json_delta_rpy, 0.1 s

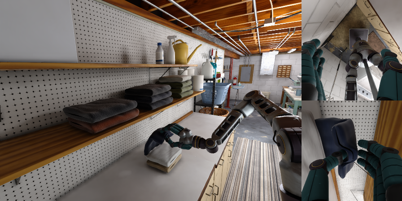R 431 -811 1177, 71 -71 -3, 2 -1 100, 33, tips 0 -28 231, 37 32 234, 0 32 234, -37 33 234. L 408 194 1710, 0 0 -100, 0 -100 0, 202, tips 0 120 232, 37 -117 234, 0 -117 234, -37 -117 234. Camera 682 224 1687, -13 -97 -21, -99 14 -3

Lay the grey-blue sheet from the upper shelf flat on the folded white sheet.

{"right": {"position": {"x": -11.1, "y": 10.7, "z": -9.9}, "rotation": {"roll": 0.2, "pitch": 0.3, "yaw": 0.0}, "grip": 0.09}, "left": {"position": {"x": 0.0, "y": -0.1, "z": 0.0}}}
